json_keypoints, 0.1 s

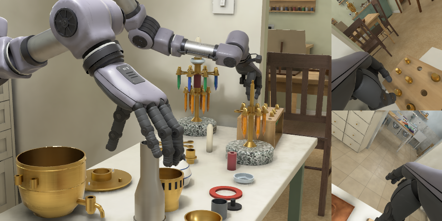R 600 -440 270, 0 0 -100, 100 0 0, 96, tips 15 -12 123, 26 105 124, 5 106 125, -16 106 122, -40 102 103. L 415 660 151, 0 0 -100, -15 -99 0, 12, tips 15 -27 124, 22 -66 126, 5 -44 74, -11 -40 66, -27 -37 59. Base. Camera 989 -1107 506, -45 86 -22, 88 47 1
{"right": {"points": [599.9, -440.2, 390.3, 541.9, -440.2, 270.3, 657.9, -440.2, 270.2], "thumb": [15.0, -12.0, 123.1], "index": [25.9, 105.4, 124.4], "middle": [5.0, 106.3, 125.3], "ring": [-16.1, 106.2, 121.7], "little": [-39.7, 102.0, 103.2]}, "left": {"points": [414.8, 660.2, 271.2, 412.3, 644.0, 151.3, 417.2, 676.0, 151.2], "thumb": [15.2, -27.3, 124.4], "index": [22.1, -65.7, 126.1], "middle": [5.0, -43.7, 74.3], "ring": [-11.3, -39.7, 65.7], "little": [-27.0, -37.4, 59.0]}, "base": [0.0, 0.0, 0.000]}

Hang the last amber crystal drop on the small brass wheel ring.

{"right": {"points": [600.0, -440.1, 390.3, 542.0, -440.1, 270.3, 658.0, -440.1, 270.3]}, "left": {"points": [414.9, 659.8, 266.3, 412.4, 643.7, 146.3, 417.2, 675.8, 146.2], "thumb": [15.3, -27.2, 124.4], "index": [22.7, -65.7, 126.1], "middle": [5.0, -43.8, 73.8], "ring": [-11.5, -39.7, 65.8], "little": [-27.3, -37.5, 58.2]}}
